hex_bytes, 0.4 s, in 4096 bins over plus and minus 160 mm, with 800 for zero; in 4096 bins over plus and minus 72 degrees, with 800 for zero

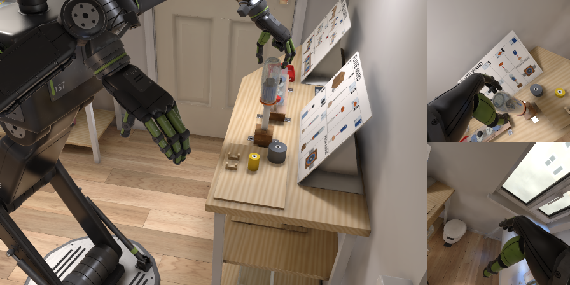R -90 420 580, 0 100 0, 91 0 -42, 96, tips 15 -12 123, 21 106 124, 4 106 125, -13 107 122, -28 104 102. L 193 531 1153, -1 100 0, -96 -1 28, 56, tips 14 -11 124, 24 -81 125, 6 -82 125, -10 -43 56, -22 -41 51. Base. Camera 1623, 2 59 81, 100 -3 0

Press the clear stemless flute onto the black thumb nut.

80080080080080080000080080080080080080080080080080080080080080080096BA1362280180280D2888078538008007B08008007B580080281784C80380F849800800800
